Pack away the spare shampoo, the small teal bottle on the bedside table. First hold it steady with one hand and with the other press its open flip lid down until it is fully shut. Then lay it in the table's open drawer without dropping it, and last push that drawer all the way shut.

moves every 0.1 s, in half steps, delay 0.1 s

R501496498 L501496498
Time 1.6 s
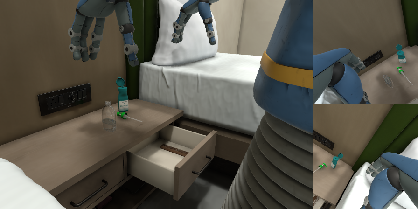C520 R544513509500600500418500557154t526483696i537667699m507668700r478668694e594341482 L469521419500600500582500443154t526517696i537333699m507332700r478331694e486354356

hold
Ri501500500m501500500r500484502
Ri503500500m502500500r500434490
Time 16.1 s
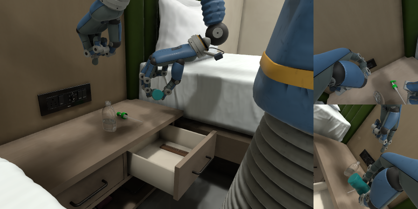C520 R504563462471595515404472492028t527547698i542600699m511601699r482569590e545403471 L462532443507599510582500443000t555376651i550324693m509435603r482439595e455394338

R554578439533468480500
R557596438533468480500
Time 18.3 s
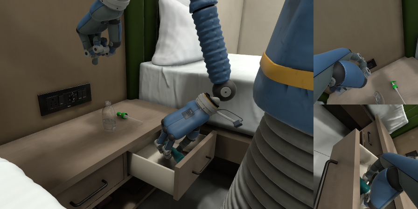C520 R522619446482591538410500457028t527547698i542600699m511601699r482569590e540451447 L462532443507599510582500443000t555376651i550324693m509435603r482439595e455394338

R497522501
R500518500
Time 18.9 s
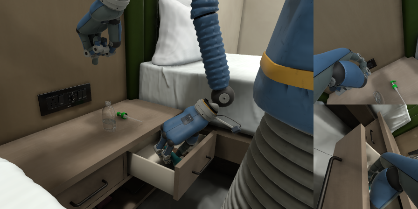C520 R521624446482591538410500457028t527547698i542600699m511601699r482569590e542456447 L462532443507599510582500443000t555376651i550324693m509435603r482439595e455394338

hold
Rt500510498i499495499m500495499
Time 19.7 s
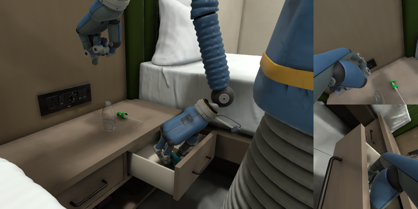C520 R521624446482591538410500457033t526543698i542601699m511604700r482569590e542456447 L462533443507599510582500443000t555376651i550324693m509435603r482439595e455394338

Rt500495500i500514501r500498508
Ri500513501r500498508
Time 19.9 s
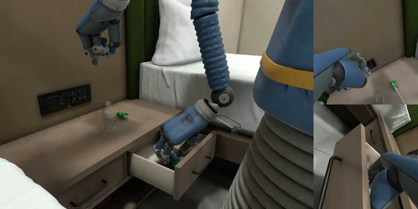C520 R521624446482591538410500457042t526539698i541606699m511609700r482567593e542457447 L462532443507599510582500443000t555376651i550324693m509435603r482439595e455394338

Ri500510500r500499509
R501494498r500499508
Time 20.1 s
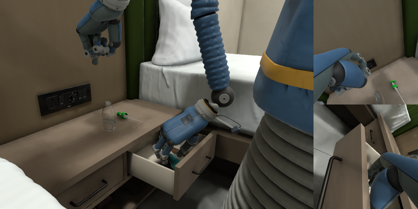C520 R521624446482591538410500457048t526538698i541613700m511611700r482566598e542456447 L462532443507599510582500443000t555376651i550324693m509435603r482439595e455394338

R503470497i501504500r500499507
R507442494i501501500
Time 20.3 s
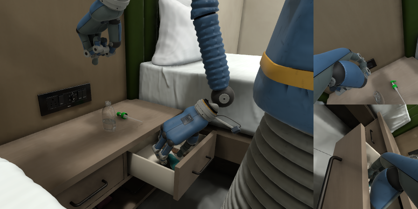C520 R521624446482591538410500457051t526538698i541617699m511611700r482565604e542457447 L462533443507599510582500443000t555376651i550324693m509435603r482439595e455394338

R507412494i500496500
R509396493503500499500i500494500e469412510
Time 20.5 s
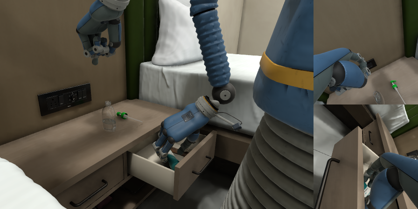C520 R522619446482591538410500457051t526538698i542618699m511611700r482565606e541454447 L462533443507599510582500443000t555376651i550324693m509435603r482439595e455394338

R508378495504500500500
R515368493506502500500
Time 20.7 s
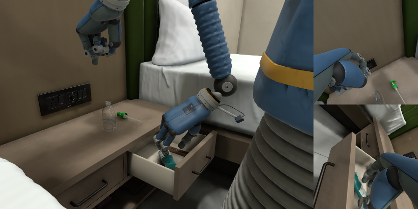C520 R523611446482590538410500457049t526538698i542613699m511611700r482565606e538447448 L462532443507599510582500443000t555376651i550324693m509435603r482439595e455394338

R547380488508502501500
R584406480511502500500
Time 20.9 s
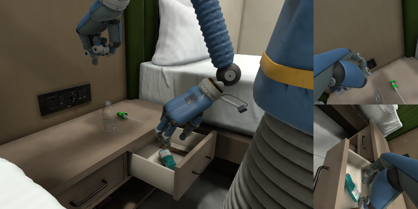C520 R524601445481590540410500457048t526538698i542612699m511611700r482565606e536439448 L462533443507599510582500443000t555376651i550324693m509435603r482439595e455394338

R620440474513502500500
R641466471515502501500
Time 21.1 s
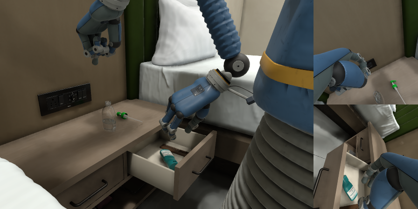C520 R530593444482589542409501458048t526538698i542612699m511611700r482565606e534433448 L462533443507599510582500443000t555376651i550324693m509435603r482439595e455394338

R650480470516502502500
R655486467515502501500
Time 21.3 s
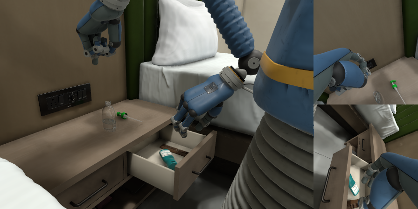C520 R541591442481587545409502459048t526538698i542612699m511611700r482565606e534435448 L462532443507599510582500443000t555376651i550324693m509435603r482439595e455394338

R655488467515504501500
R650490468515504501500
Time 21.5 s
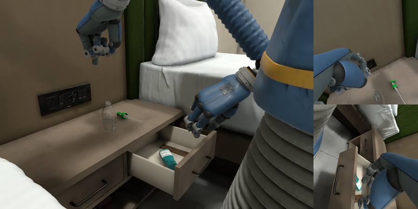C520 R553590440481585548409503459048t526538698i542612699m511611700r482565606e536442447 L462532443507599510582500443000t555376651i550324693m509435603r482439595e455394338

R629492473513502500500e541592498
R604492479511502500500
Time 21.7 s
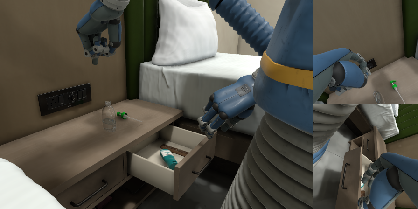C520 R564589438481584551408503460048t526538698i542612699m511611700r482565606e539451447 L462532443507599510582500443000t555376651i550324693m509435603r482439595e455394338

R565494486
R535496492
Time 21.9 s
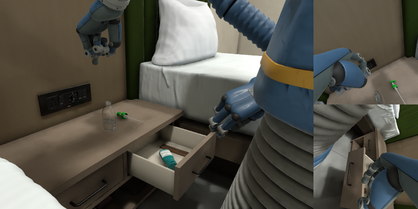C520 R572588436480582553408504460048t526538698i542612699m511611700r482565606e543458447 L462532443507599510582500443000t555376651i550324693m509435603r482439595e455394338

hold
R508498496
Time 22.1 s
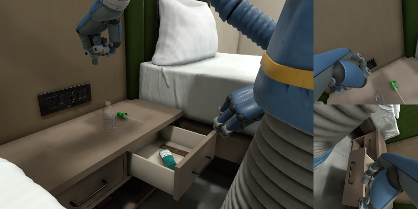C520 R574588436480582554408504461048t526538698i542612699m511611700r482565606e544461447 L462532443507599510582500443000t555376651i550324693m509435603r482439595e455394338

hold
hold
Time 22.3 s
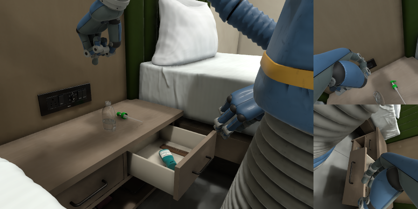C520 R575588436481582554408505461048t526538698i542612699m511611700r482565606e544461447 L462532443507599510582500443000t555376651i550324693m509435603r482439595e455394338

hold
hold
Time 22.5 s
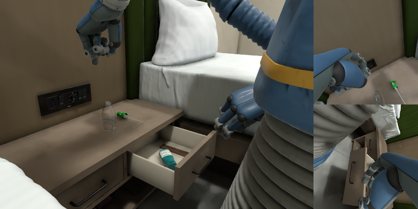C520 R575588436481582554408505461048t526538698i542612699m511611700r482565606e544461447 L462532443507599510582500443000t555376651i550324693m509435603r482439595e455394338

Rt507503500i500507501m500502500
Rt544522496i503538500m500519504r500498511
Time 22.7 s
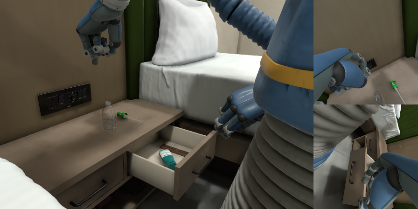C520 R575588436481582554408505461048t526538698i542612699m511611700r482565606e544461447 L462532443507599510582500443000t555376651i550324693m509435603r482439595e455394338

Rt576554477i504581484m500567503r497513553
Rt576583451i504596464m498596489r492580584
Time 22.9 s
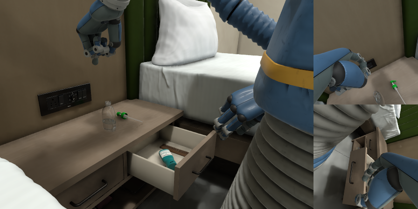C520 R575588436481582554408505461054t553548698i543635701m511623702r482563613e544461447 L462532443507599510582500443000t555376651i550324693m509435603r482439595e455394338

Rt536596432i501570464m497606461r488650549
Rt492579440i500533475r490651494
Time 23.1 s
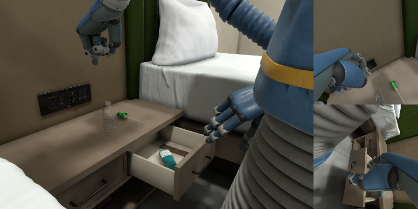C520 R575588435481582554408504461070t612602667i546703678m510693699r476604683e544461447 L462532443507599510582500443000t555376651i550324693m509435603r482439595e455394338

Rt479545465i500512489r497591463
Rt488513491i501503497m499505495
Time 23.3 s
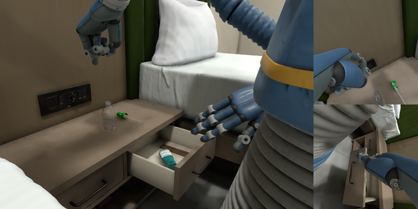C520 R575588435481582554408504461049t606655625i546721664m508738669r469716670e544461447 L462532443507599510582500443000t555376651i550324693m509435603r482439595e455394338

Rt495495508i502490510m499460527r501490508
Rt489482522i503472523m500373527r505414536
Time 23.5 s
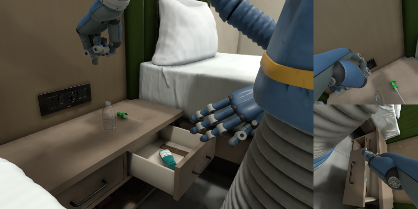C520 R575588435481582554408505461044t598661621i547723661m508740668r470729658e544461447 L462532443507599510582500443000t555376651i550324693m509435603r482439595e455394338

Rt474472526i504463526m501332466r510345498
Rt464471522i503473517m502372408r511354432
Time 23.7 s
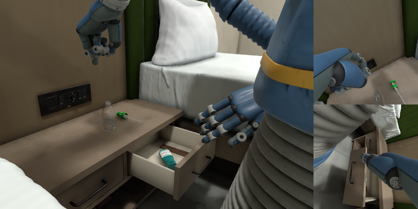C520 R575588436482582555408505461003t590651636i549705677m508654702r473677689e544461447 L462532443507599510582500443000t555376651i550324693m509435603r482439595e455394338

Rt472480510i501482509r507418407
Rt484490503i500488506
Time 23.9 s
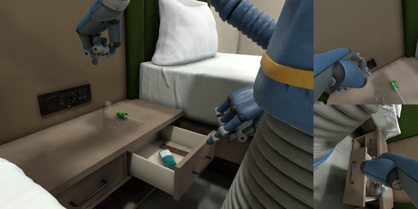C520 R575588436482582555408505461000t566632650i551686689m509564625r481563636e544461447 L462532443507599510582500443000t555376651i550324693m509435603r482439595e455394338

Rt495496500m500501490r500500482
Rt499497502r500502492
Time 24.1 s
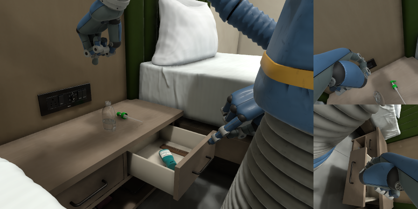C520 R575588435481582555408505461000t557626651i551679692m510564606r482558601e544461447 L462532443507599510582500443000t555376651i550324693m509435603r482439595e455394338

R501512498506500500500t499498500
R501538498516502502500t500498500
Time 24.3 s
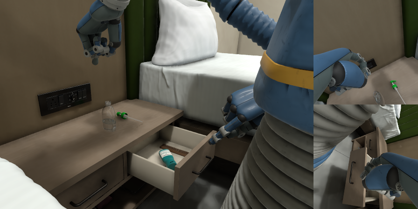C520 R575588436481582555408505461000t557625652i551676694m509564604r482560597e544461447 L462532443507599510582500443000t555376651i550324693m509435603r482439595e455394338

R500570496520504503500t499499499
R499592497520504503500r500500499
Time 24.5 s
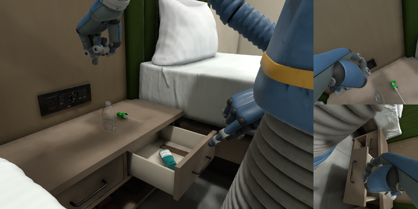C520 R575591436481579558408506462000t556624651i550676694m509564604r482560595e545463445 L462532443507599510582500443000t555376651i550324693m509435603r482439595e455394338

R490590503516504504500
R477568515
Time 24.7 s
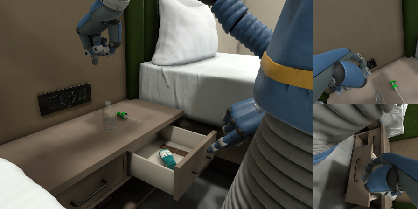C520 R575599436481575563407507463000t556624651i551676694m509564604r482560595e548469443 L462532443507599510582500443000t555376651i550324693m509435603r482439595e455394338

R459542525503502503500
R446524536500504506500
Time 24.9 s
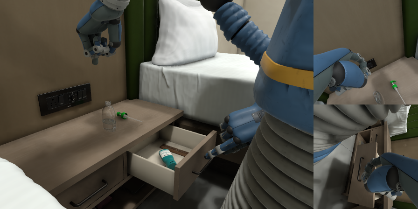C520 R573605437481573565407508464000t556624651i551676694m509564604r482560595e550474441 L462532443507599510582500443000t555376651i550324693m509435603r482439595e455394338

R432520545496508516500
R415522556496516528500i498501499
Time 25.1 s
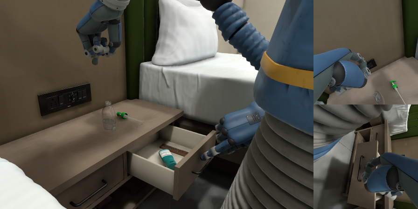C520 R570607439480573565407506464000t556624651i552673694m509564604r482560595e550474441 L462532443507599510582500443000t555376651i550324693m509435603r482439595e455394338

R400530568497522537500i497503498
R391532571497528542500i496504498
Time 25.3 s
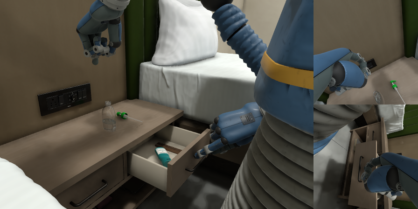C520 R563609443477573565406499467000t556624651i553672694m509564604r482560595e551474442 L462532443507599510582500443000t555376651i550324693m509435603r482439595e455394338

R386534571497528544500i496505498e546536525
R385532570497530544500i496505499
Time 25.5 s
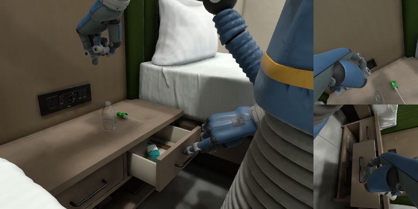C520 R555612448473571565404488473000t556624651i552673694m509564604r482560595e554476444 L462533443507599510582500443000t555376651i550324693m509435603r482439595e455394338

R390528568498526540500i495505499
R401520560498522533500
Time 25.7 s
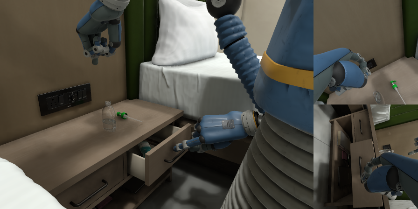C520 R546615453470568567405477480000t556624651i552673694m509564604r482560595e558480446 L462532443507599510582500443000t555376651i550324693m509435603r482439595e455394338

R417512551497518526500i495505498
R435504544498514518500i495506498
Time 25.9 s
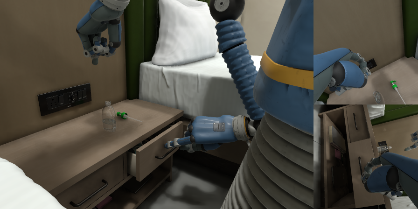C520 R538617457467566568406470484000t556624651i551674694m509564604r482560595e561483446 L462532443507599510582500443000t555376651i550324693m509435603r482439595e455394338

R445498539498510512500
R450496537i495506498
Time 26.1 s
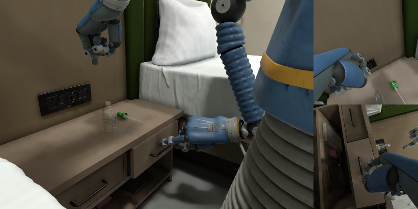C520 R534618460466565568407466487000t556624651i550674694m509564604r482560595e562484446 L462532443507599510582500443000t555376651i550324693m509435603r482439595e455394338

R451494535i496506498
R453492534
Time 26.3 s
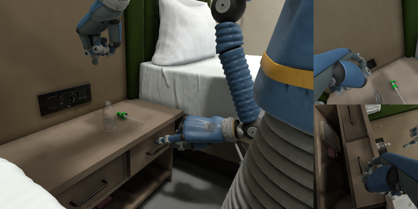C520 R530618462466565568407465487000t556624651i550675694m509564604r482560595e562484446 L462532443507599510582500443000t555376651i550324693m509435603r482439595e455394338

R461492530
R471490521i496507497
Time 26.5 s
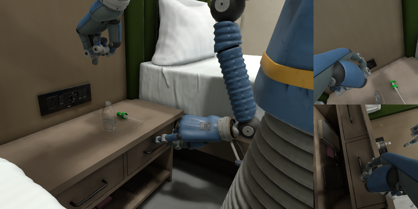C520 R528618464465565568408464487000t556624651i549673694m509564604r482560595e561483446 L462532443507599510582500443000t555376651i550324693m509435603r482439595e455394338

R475492523
Ri497511496
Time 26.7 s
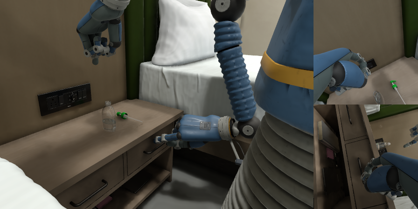C520 R527618464463565567408463485000t556624651i549671695m509564604r482560595e562483447 L462532443507599510582500443000t555376651i550324693m509435603r482439595e455394338

Ri497513495
Ri497514495 L501498498
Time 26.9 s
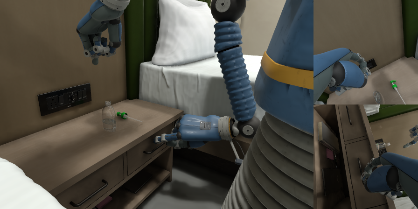C520 R527618464462564567408463484000t556624651i549670695m509564604r482560595e562483447 L462532443507599510582500443000t555376651i550324693m509435603r482439595e455394338

Ri498515494
hold
